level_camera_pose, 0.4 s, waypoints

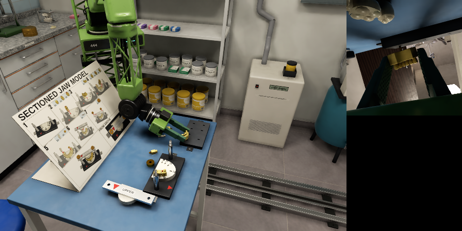R 48 618 749, 87 41 -28, 31 0 95, 44. Base. Camera 1513, 0 57 82, 100 1 0
R512654437587541472531500595044 B500500500

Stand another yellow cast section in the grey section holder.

R512655437587542472531500595036
